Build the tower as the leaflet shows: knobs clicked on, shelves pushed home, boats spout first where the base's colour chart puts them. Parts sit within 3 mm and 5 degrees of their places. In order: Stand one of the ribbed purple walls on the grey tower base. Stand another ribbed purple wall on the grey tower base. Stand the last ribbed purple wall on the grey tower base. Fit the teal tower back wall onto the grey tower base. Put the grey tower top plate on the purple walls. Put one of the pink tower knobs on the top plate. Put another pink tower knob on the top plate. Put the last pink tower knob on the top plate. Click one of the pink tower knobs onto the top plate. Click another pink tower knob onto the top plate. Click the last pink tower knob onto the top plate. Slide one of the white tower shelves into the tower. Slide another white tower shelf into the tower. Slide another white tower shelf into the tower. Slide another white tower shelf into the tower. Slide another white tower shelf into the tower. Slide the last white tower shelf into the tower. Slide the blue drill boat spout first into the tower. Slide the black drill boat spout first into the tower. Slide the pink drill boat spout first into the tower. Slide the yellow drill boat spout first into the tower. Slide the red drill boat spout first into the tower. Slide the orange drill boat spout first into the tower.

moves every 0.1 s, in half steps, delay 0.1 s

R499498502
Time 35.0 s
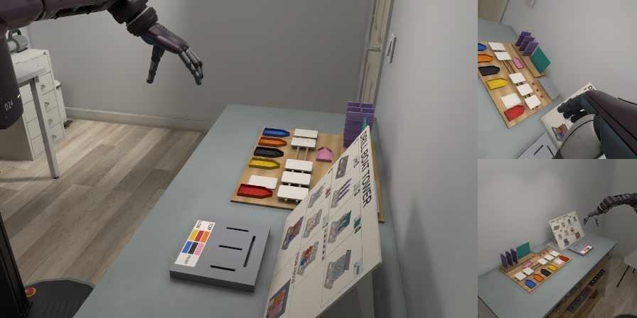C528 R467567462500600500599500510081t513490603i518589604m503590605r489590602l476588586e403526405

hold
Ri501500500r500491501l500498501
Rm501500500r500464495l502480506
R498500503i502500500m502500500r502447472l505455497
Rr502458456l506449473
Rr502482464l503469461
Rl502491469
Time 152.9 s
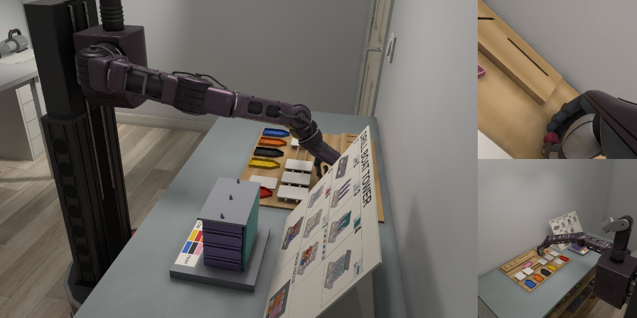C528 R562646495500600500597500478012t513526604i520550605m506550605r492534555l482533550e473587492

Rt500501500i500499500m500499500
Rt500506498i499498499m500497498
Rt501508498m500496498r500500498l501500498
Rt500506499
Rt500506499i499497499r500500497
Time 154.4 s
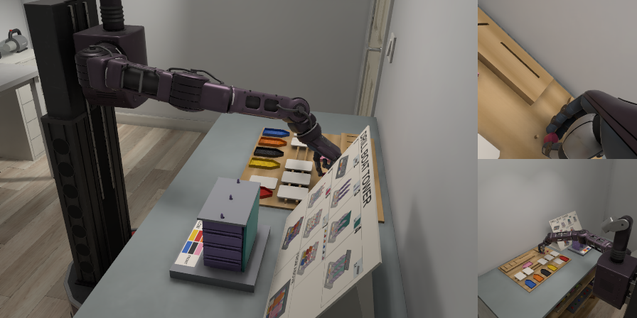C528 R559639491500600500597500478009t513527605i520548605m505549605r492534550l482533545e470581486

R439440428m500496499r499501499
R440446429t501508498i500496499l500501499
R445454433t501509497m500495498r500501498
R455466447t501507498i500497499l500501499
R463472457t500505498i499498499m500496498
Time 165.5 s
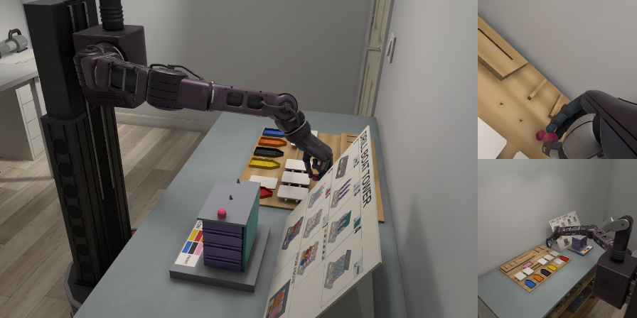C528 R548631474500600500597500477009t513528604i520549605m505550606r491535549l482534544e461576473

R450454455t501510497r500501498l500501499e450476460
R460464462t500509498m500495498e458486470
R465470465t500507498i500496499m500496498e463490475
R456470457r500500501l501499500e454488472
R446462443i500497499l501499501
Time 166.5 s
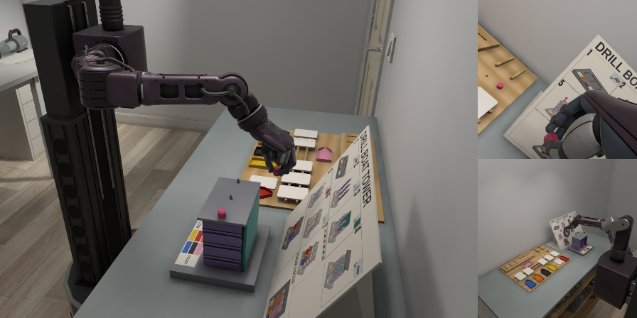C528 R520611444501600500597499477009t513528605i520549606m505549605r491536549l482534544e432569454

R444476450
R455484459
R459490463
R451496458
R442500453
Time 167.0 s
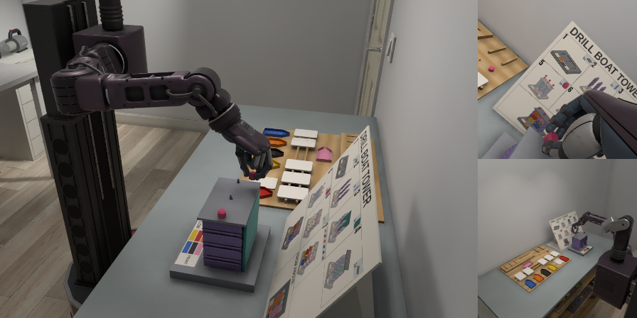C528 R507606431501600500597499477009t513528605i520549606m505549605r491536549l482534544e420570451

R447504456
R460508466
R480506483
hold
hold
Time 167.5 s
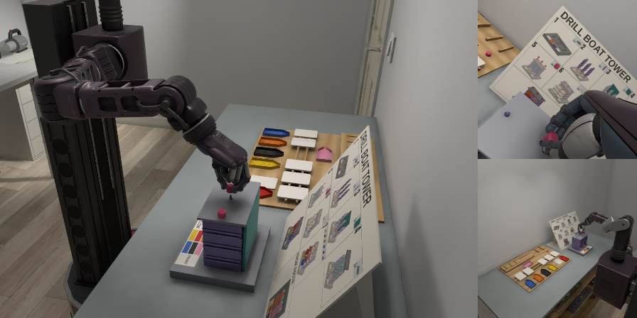C528 R497608422501600500597499477009t513528605i520549606m505549605r491536549l482534544e412573449

hold
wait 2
R499502502
R499506502503500499500
R498510503
R499510502e497496501
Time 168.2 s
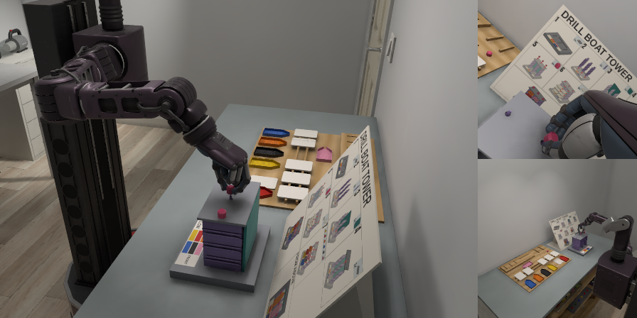C528 R497609422501600501597499477009t513528605i520549606m505549605r491536549l482534544e412573449

R499510502
R499508502
R498508503
hold
hold
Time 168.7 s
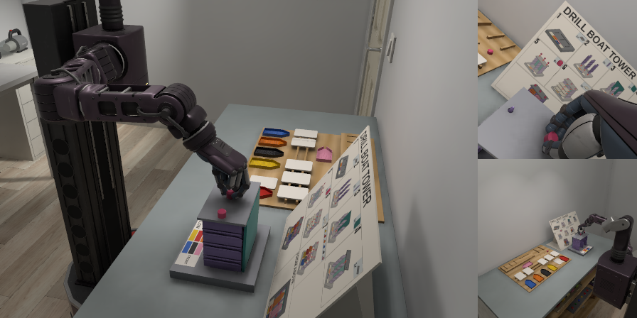C528 R497611422501600502597499477009t513528605i520549606m505550605r491536549l482534544e411573449

Rt499507498m500496499
Rt500504499i499498499m500498499
Rt500499500i500501500m500500499
Rt501497500i500503500m500502500
Rt500496500i500504500m500504500
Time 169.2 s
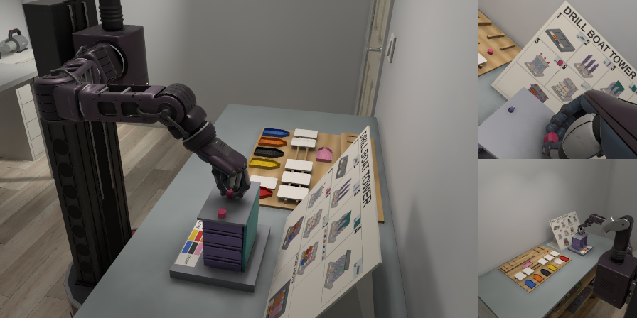C528 R497611422501600502597499477011t513526605i520550606m505551605r491536549l482534544e411573449

Rt500493500i500508500m500508500r500500502l500500501
Rt500495500m500506500r500499504l500500502
Rt500498500r500500503l500499503
Rr500500502l500500502
R505488508r500500502l500500501
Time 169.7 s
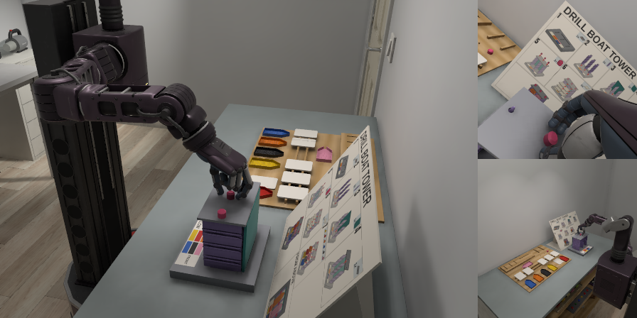C528 R497611422501600502597499477025t513520605i520558606m505558605r491535552l482534547e411573449

R511470516l500500501
R528464536t500498500i500502500m500502500l500500501
R546474559r500499501l500500501
R554490568l500500501
R551504566
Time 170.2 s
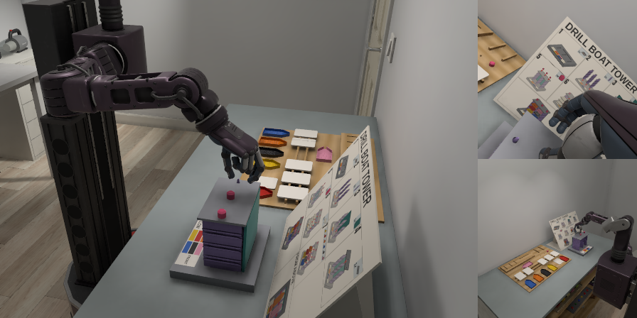C528 R504605431501600501597499477028t513519605i520560606m505560605r491535554l481534548e415571450

R543514557r500499501
R536518545
R539526547e534492509
R552534560l501499501e546494514
R566540568497498501500
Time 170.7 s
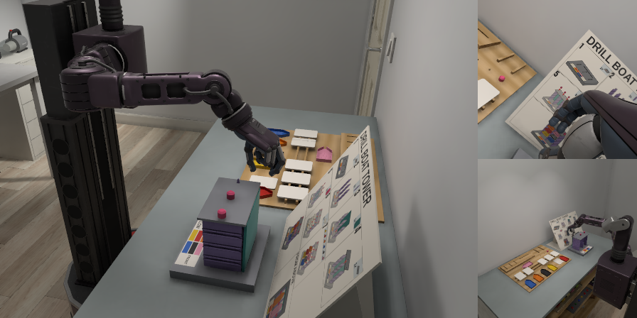C528 R515611444501600501597500477028t513519605i520560606m505560605r492533556l481534549e424569452

R572544570
R573542565
R568538558
R556530546
R544522536
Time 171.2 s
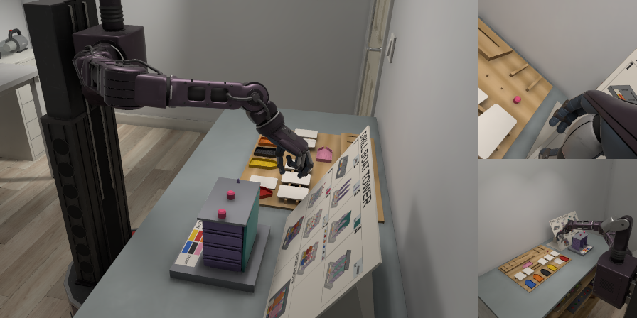C528 R533621461500600500597500478028t513519605i520560606m505560605r492533556l482533550e442570459

R546524533
R556536534
R566548538e572526555
R570558535
R561556528
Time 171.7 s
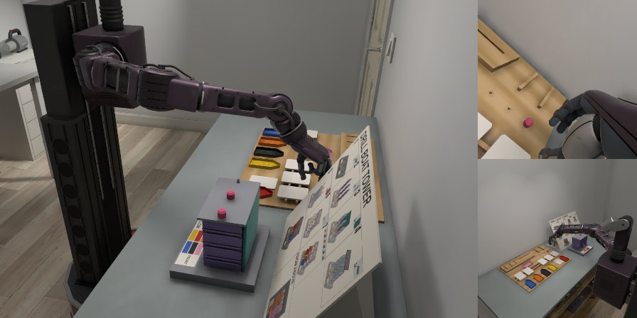C528 R548631469500600501597500478028t513519605i520560606m505560605r492533556l482533550e457575469

R544546520
R524526510498500499500
hold
hold
R498498503
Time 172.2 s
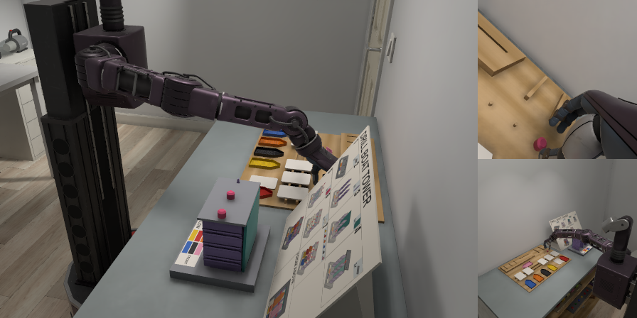C528 R556640473500600500597500478028t513519605i520560606m505560605r492533556l482533550e468584482

hold
R498502503
R499514502
R499526502500502500500
R499530502
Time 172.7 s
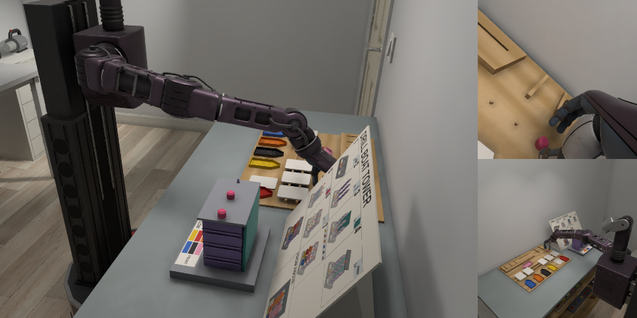C528 R556642473500600500597500478028t513519605i520560606m505560605r492533556l482533550e468584482

R499524502
hold
R499502502
R499498502t500503500i499497500m500499500
Rt500506500i499494500m500495500
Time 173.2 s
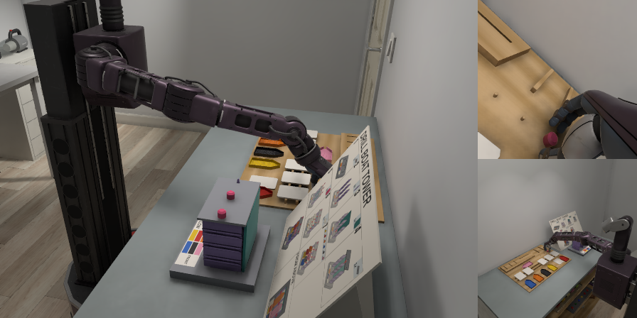C528 R557646473500600500597500477028t513519605i520560606m505560605r492533556l482533550e468588483

Rt500506500i500494500
Rt500506500i500494500m500495500
Rt500506500i500493500m500495500
Rt499506500i500493500m500495500
Rt499501500i500493500m500495500
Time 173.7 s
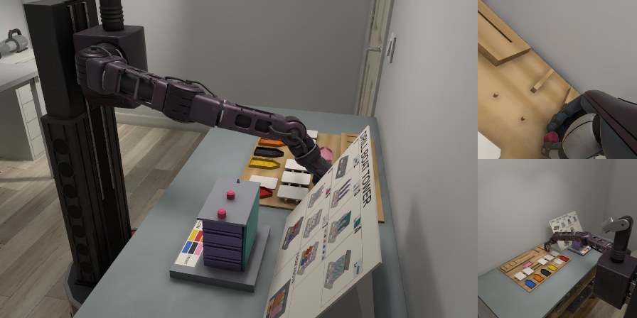C528 R556646473500600500597500477012t513527605i520550606m505552606r492533556l482533550e468588483

Rt500500499i500498499m500495500
Rt501506498i499496498m500499499
Rt501513497i499496498m500498498r500501499l500500499
Rt502515496i499494498m500497498r500500497l500500498
Rl501500498
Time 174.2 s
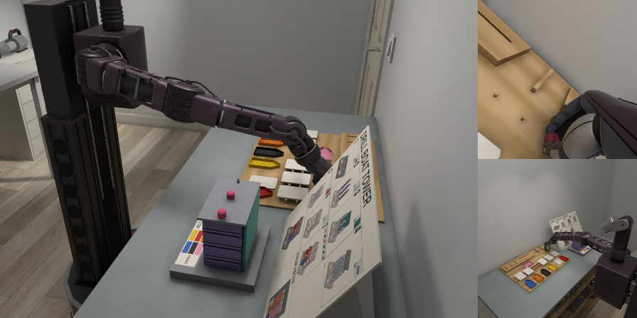C528 R557646473500600500597500477009t512528605i520548606m505550605r492534555l482533549e468588483

Rm500495498l501500498
Rt502512497r500500498l501500498
Rr500500498l500500498
hold
Rt502509498i499495499m500497499r500500498l500500498
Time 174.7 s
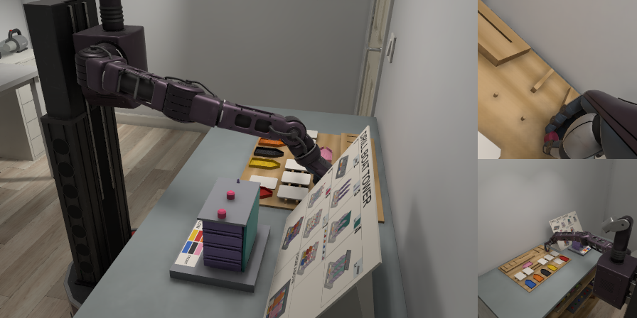C528 R556646473500600500597500477008t512528605i521547606m505550605r492533551l482533546e468588483

Rt502509497l500501499
R497486505r500501499
R495466509500498500500m500496498
R488446520500494500500
R476434539500490500500
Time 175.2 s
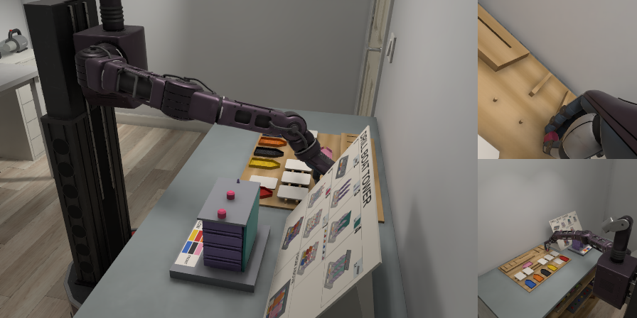C528 R556642474500600500597500478008t512528605i521548606m505550605r492534550l482534545e468586482

R468430553500486500500e471438463
R461428563500484500500t502510497r500501499
R458428568500484500500t502511497i498494497m500495498l500501499
R456430572500484500500t502512497i498493497r500501498
R459434571502484501500l500501499
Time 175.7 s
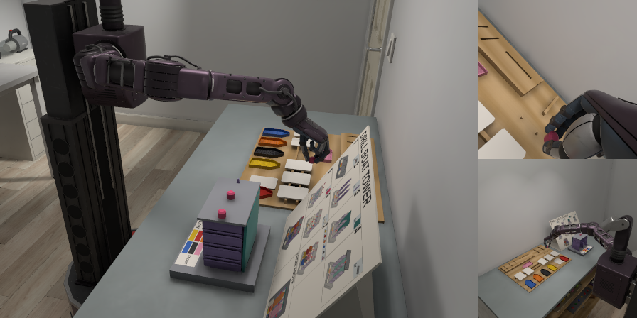C528 R547624488501600500600499490008t512528605i521547606m505550605r492535549l482535544e460571473

R461442568501486503500i498494498l500500499
R468452556501488503500r499501499
R476462544502490501500
R478464540502492501500t502510497
R473460544500490500500t502509497i499495498m499496498
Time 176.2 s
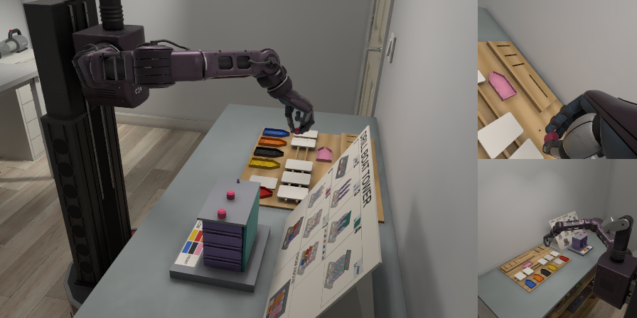C528 R539611502500600501600500501008t512529605i520548606m506550605r491536547l482535543e456563471

R472458546500490500500r500500501l501500501e492472502
R476464539500492500500e493476503
R484476526e496484502
hold
R497498505
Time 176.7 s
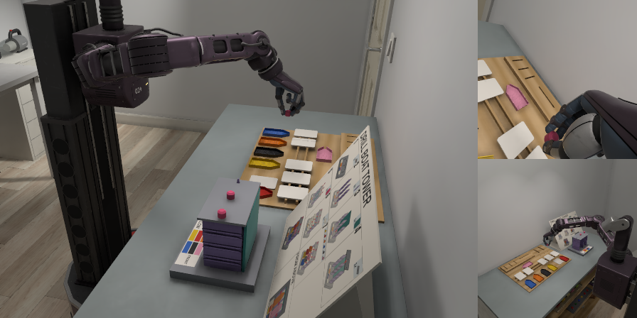C528 R534603510500600500600500507008t513528605i521548606m505550605r491536548l482535544e454557471

hold
hold
B501497495
B502489482
B503479465
B504469450
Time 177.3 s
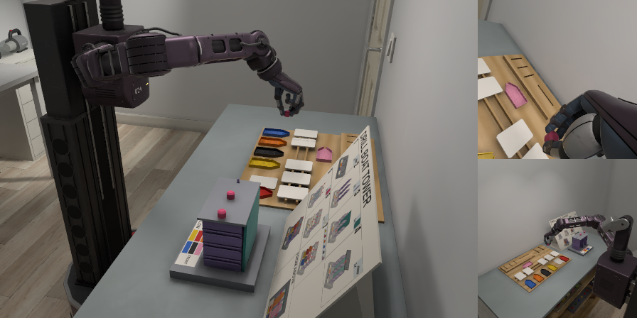C528 R533603507500600500600500505008t513528605i521548606m505550605r491536548l482535544e452557468

B506462439
B506459434
B505460434
B505463439
R499496506 B504470450
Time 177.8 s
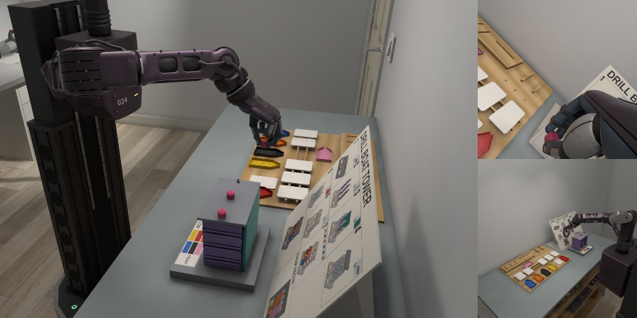C528 R513604458500600501599500483008t513528605i521548606m505550605r491536548l482535544e425557439

B503479464
B502490483
hold
hold
hold
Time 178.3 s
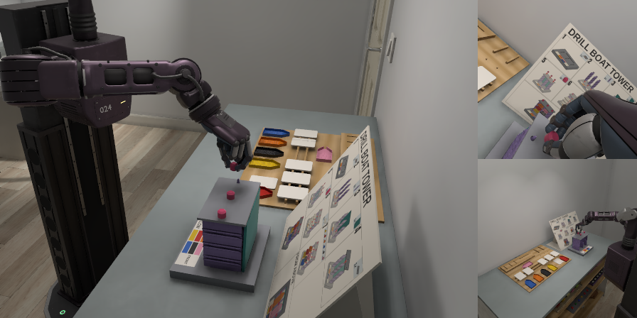C528 R499603436500600501596500472008t513528605i521548606m505550605r491536548l482535544e411557427

hold
hold
hold
hold
R506514509500494500500
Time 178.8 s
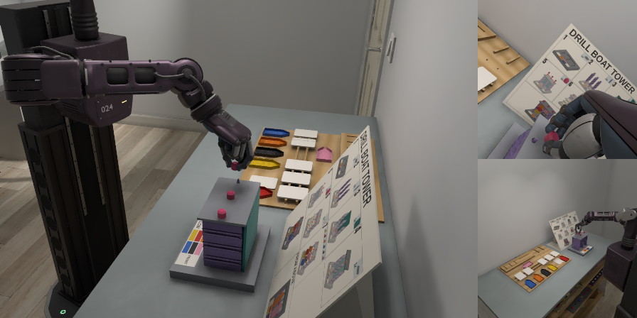C528 R499603437500600501596500472008t513528605i521548606m505550605r491536548l482535544e411557427

R512528512500490500500
R510524511
hold
R500500504
hold
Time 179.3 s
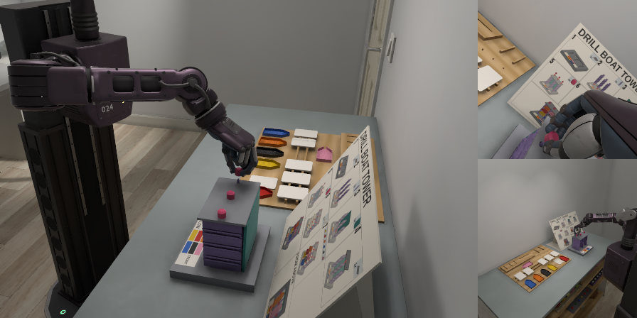C528 R501608438500600501597500477008t513528605i521548606m505550605r491536548l482535544e412560427

hold
hold
R499502502
R499506502
R498508503
R498510503
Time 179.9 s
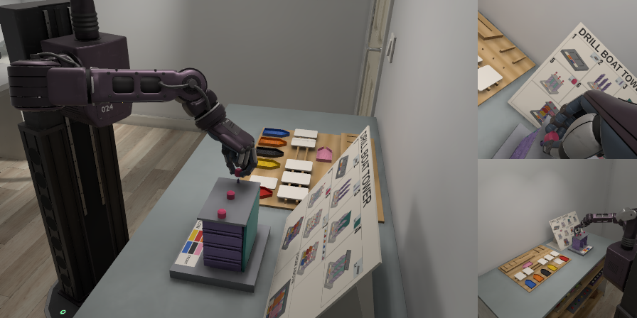C528 R501608438500600501597500477008t513528605i521548606m505550605r491536548l482535544e412560427

R499510502
R499510502
R499510502
R500508504
hold
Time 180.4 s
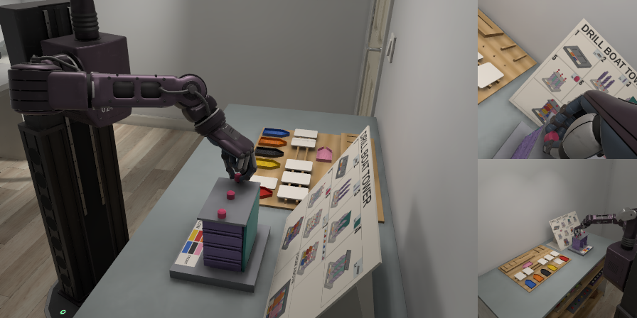C528 R501611438500600501597500477008t513528605i521548606m505550605r491536548l482535544e412561426

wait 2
R499498502
Rt502507498m500497499
Rt501503500i499498500m500499500
Rt500499500i500501500m500501500
Rt500497500i500503500m500503500
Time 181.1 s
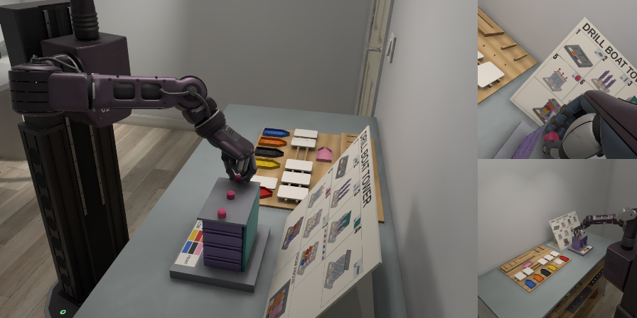C528 R501612438500600501597500477009t513528605i521548606m505550605r491536548l482535544e412562426

Rt500496499i500505499m500505499
Rt500493499i500510499m500508500r500499502l500500501
Rt500495500i500507500m500504501r500498503
Rt500497500m500502500r500499502l501498503
R501496503i499500500r500498503l500499503
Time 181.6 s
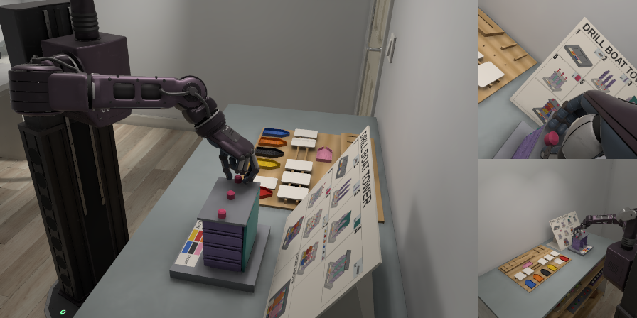C528 R501612438500600501597500477024t512521604i521557605m505558605r491535550l482535545e412562426

R498486503501498494500m501500500
R496472502501498487500r500499502l500500501
R493472500499500478500r500500502l500500501
R493480500500502474500l500500501
R493486500500500469500l500500501
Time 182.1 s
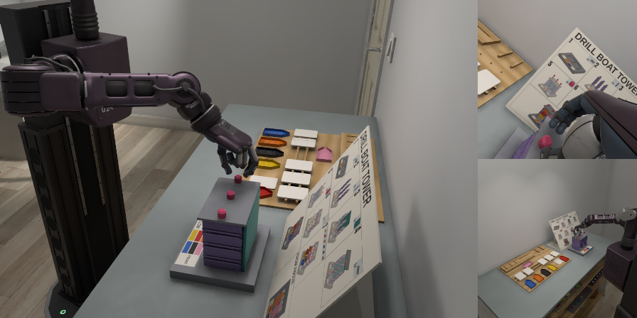C528 R500608438509600501597491477024t512521605i520557605m506558605r491533554l482533548e408562425

R493490500500500469500r500501501
R495492501500500474500l501500501e463516487
R495494501501500479500e475512492
R499496502500500488500
R499498502l500499501
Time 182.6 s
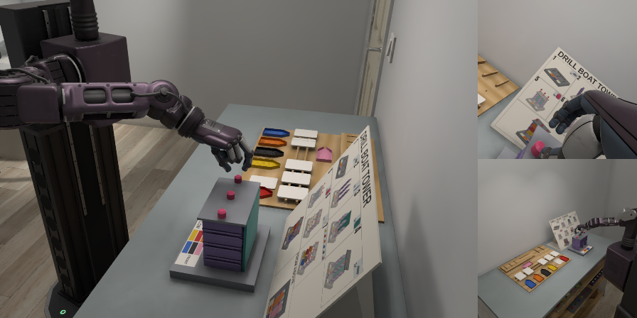C528 R499605437532595501592469477024t512521605i520557605m506558605r491534555l482533549e400566421

hold
hold
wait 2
Rt503501500i501503500
Rt521509499i501516501m500510502r500500502
Rt538527489i502538494m500530503r499506526l500500509
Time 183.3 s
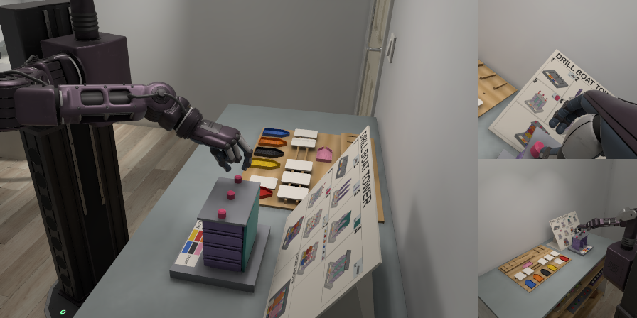C528 R499605437534594501592467477025t515521605i520560605m506558606r491534555l482533550e399566421

Rt539542475i502551483m499554492r496538545l494516532
Rt520550465i501543477m498551484r494576530l486551532
Rt498543466i500522485m498533483r495577501l482567510
Rt488526481i500507493m499514490r498549482l489549492
Rt493509494i499501499m499507494r500511493l496518490
